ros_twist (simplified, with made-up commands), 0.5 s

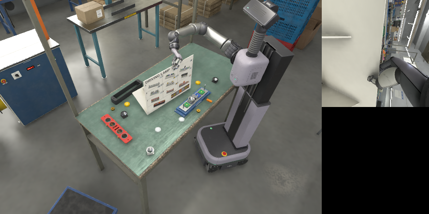R 518 -103 1095, 52 39 -76, -53 84 7, 0, tips 14 33 104, 21 42 105, 5 41 105, -8 36 46. Base. Camera 877 944 1915, -17 -66 -74, -97 24 1

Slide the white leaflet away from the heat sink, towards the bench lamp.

twist: {linear: {x: -0.002, y: 0.000, z: 0.001}, angular: {x: 0.00, y: 0.00, z: 0.00}}
gripper: {position: 0.000}
thumb: {thumb_x: 0.000, thumb_y: 0.000, thumb_z: 0.000}
index: {index_x: -0.001, index_y: -0.003, index_z: 0.000}
middle: {middle_x: 0.000, middle_y: 0.000, middle_z: 0.000}
ring: {ring_x: 0.000, ring_y: 0.000, ring_z: 0.000}
cmd_vel: {linear: {x: 0.000, y: 0.000}, angular: {z: 0.000}}
